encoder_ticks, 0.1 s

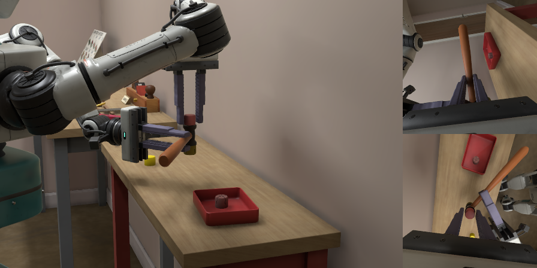R joints 117 34 -102 84 -68 95 -12, 502 -186 163, 0 0 -100, -87 49 0, 36. L joints 104 5 -135 97 -79 -44 91, 440 -218 123, 13 -99 0, 0 0 -100, 21. Torso joints 324. Base. Camera -563 -1091 442, 76 62 -22, 63 -77 0
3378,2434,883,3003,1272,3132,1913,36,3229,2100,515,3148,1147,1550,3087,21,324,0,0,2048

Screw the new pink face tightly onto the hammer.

3351,2437,924,3002,1248,3155,1608,36,3229,2101,515,3148,1146,1549,3087,0,324,0,0,2048
